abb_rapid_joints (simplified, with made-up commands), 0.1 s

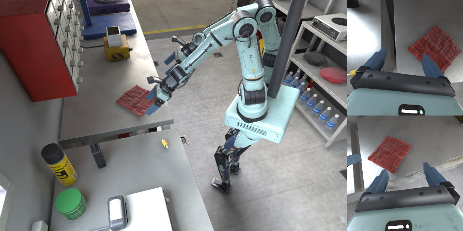R joints -79 43 -48 102 50 11 139, 428 194 147, 59 43 -68, 59 -80 0, 94. L joints -61 18 -98 124 51 4 132, 371 445 104, 53 37 -76, 57 -82 0, 94. Torso joints 331. Camera -149 1052 844, 37 -59 -72, -85 -53 0
T_ROB_R: MoveAbsJ [-78.9,43.0,-47.7,102.5,50.0,10.8,138.7], v10, fine, tool0;
T_ROB_R: g_MoveTo 94.0;
T_ROB_L: MoveAbsJ [-61.1,17.9,-98.3,123.6,51.0,4.5,131.6], v10, fine, tool0;
T_ROB_L: g_MoveTo 94.0;
Set_torso [331.5];

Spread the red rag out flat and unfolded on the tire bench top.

Stop;
